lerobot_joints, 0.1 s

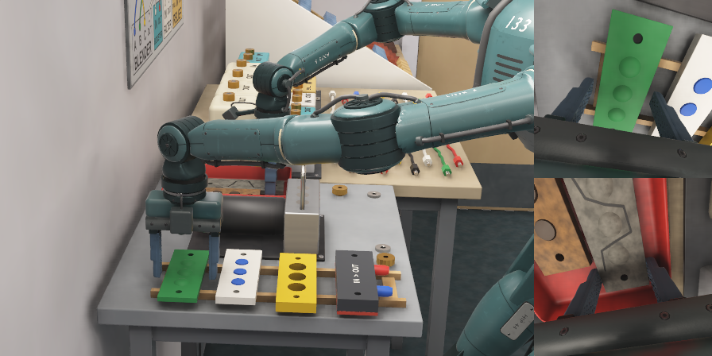R joints 82 48 -101 90 -96 73 43, 490 -266 17, 0 0 -100, -1 -100 0, 57. L joints 80 15 -93 49 -94 79 -56, 605 146 25, 1 1 -100, -100 0 -1, 74. Torso joints 395. Base. Camera 432 1359 626, 4 -94 -35, -100 -5 1
{"right_j1.pos": 81.8, "right_j2.pos": 48.4, "right_j3.pos": -101.1, "right_j4.pos": 90.1, "right_j5.pos": -95.6, "right_j6.pos": 72.7, "right_j7.pos": 43.5, "right_grip.pos": 52, "left_j1.pos": 79.5, "left_j2.pos": 15.3, "left_j3.pos": -93.5, "left_j4.pos": 48.6, "left_j5.pos": -94.1, "left_j6.pos": 78.5, "left_j7.pos": -56.0, "left_grip.pos": 67, "t1.pos": 395.2, "forward.pos": 0.0, "left.pos": 0.0, "turn_left.pos": 0.0}

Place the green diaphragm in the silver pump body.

{"right_j1.pos": 81.7, "right_j2.pos": 48.4, "right_j3.pos": -101.1, "right_j4.pos": 90.1, "right_j5.pos": -95.7, "right_j6.pos": 72.4, "right_j7.pos": 43.5, "right_grip.pos": 43, "left_j1.pos": 79.5, "left_j2.pos": 15.3, "left_j3.pos": -93.5, "left_j4.pos": 48.6, "left_j5.pos": -94.1, "left_j6.pos": 78.6, "left_j7.pos": -56.0, "left_grip.pos": 31, "t1.pos": 395.0, "forward.pos": 0.1, "left.pos": 0.0, "turn_left.pos": 0.0}
